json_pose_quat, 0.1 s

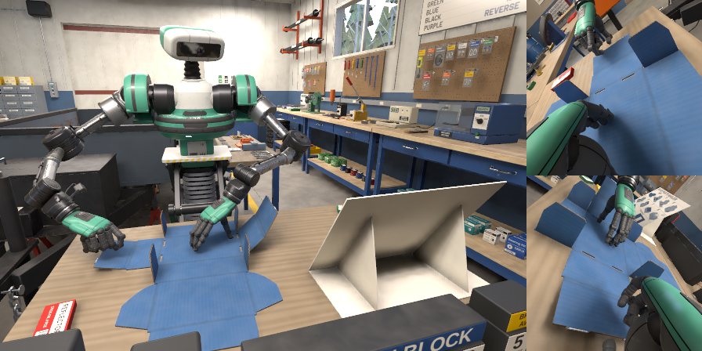R 478 -262 819, 4 15 -99, 32 93 16, 29, tips 16 17 107, 16 78 107, 6 44 74, -10 40 66, -22 39 60. L 465 28 815, 2 -3 -100, -29 96 -4, 96, tips 15 12 123, 21 -106 124, 4 -106 126, -12 -107 122, -28 -103 103. Base. Camera 1259 -1 1252, -93 22 -29, 23 97 0
{"right": {"position": [0.478, -0.262, 0.819], "rotation": [0.007, 0.163, 0.984, 0.078], "gripper": 0.029, "thumb": [0.016, 0.017, 0.107], "index": [0.016, 0.078, 0.107], "middle": [0.006, 0.044, 0.074], "ring": [-0.010, 0.040, 0.066], "little": [-0.022, 0.039, 0.060]}, "left": {"position": [0.465, 0.028, 0.815], "rotation": [0.007, -0.147, 0.989, -0.018], "gripper": 0.096, "thumb": [0.015, 0.012, 0.123], "index": [0.021, -0.106, 0.124], "middle": [0.004, -0.106, 0.126], "ring": [-0.012, -0.107, 0.122], "little": [-0.028, -0.103, 0.103]}, "base": [0.000, 0.000, 0.000]}

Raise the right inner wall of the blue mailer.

{"right": {"position": [0.480, -0.261, 0.808], "rotation": [0.006, 0.163, 0.984, 0.078], "middle": [0.006, 0.044, 0.075], "little": [-0.021, 0.039, 0.060]}, "left": {"position": [0.463, 0.030, 0.802], "rotation": [-0.003, -0.147, 0.989, 0.000], "thumb": [0.015, 0.011, 0.124], "middle": [0.003, -0.110, 0.127], "ring": [-0.013, -0.107, 0.122], "little": [-0.028, -0.104, 0.102]}}
